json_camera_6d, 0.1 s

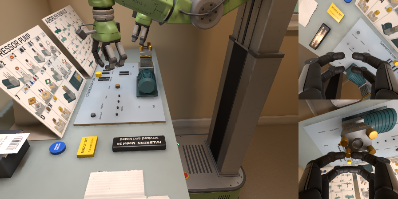R -51 -263 912, -27 78 57, -16 54 -82, 10, tips 19 -12 130, 18 14 131, -18 6 129, -18 -5 129. L -130 -107 649, 0 84 55, -69 -40 61, 15, tips 19 15 131, 18 -16 131, -18 -15 130, -18 15 130. Base. Camera 1278, 0 -84 -55
{"right": {"position": [-0.051, -0.263, 0.912], "rotation": [0.950, 0.312, 0.020, -0.162, 0.544, -0.823], "gripper": 0.010, "thumb": [0.019, -0.012, 0.130], "index": [0.018, 0.014, 0.131], "middle": [-0.018, 0.006, 0.129], "ring": [-0.018, -0.005, 0.129]}, "left": {"position": [-0.130, -0.107, 0.649], "rotation": [-0.728, 0.378, -0.572, -0.685, -0.398, 0.610], "gripper": 0.015, "thumb": [0.019, 0.015, 0.131], "index": [0.018, -0.016, 0.131], "middle": [-0.018, -0.015, 0.130], "ring": [-0.018, 0.015, 0.130]}, "base": [0.000, 0.000, 0.000]}

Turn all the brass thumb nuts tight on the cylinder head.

{"right": {"position": [-0.051, -0.265, 0.917], "rotation": [0.888, 0.431, -0.161, -0.387, 0.510, -0.769], "gripper": 0.000, "thumb": [0.018, 0.005, 0.117], "index": [0.018, -0.016, 0.108], "middle": [-0.018, -0.019, 0.109], "ring": [-0.018, 0.020, 0.108]}, "left": {"position": [-0.130, -0.107, 0.649], "rotation": [-0.728, 0.378, -0.572, -0.685, -0.398, 0.610], "gripper": 0.015, "thumb": [0.019, 0.015, 0.131], "index": [0.018, -0.016, 0.131], "middle": [-0.018, -0.015, 0.130], "ring": [-0.018, 0.015, 0.130]}, "base": [0.000, 0.000, 0.000]}
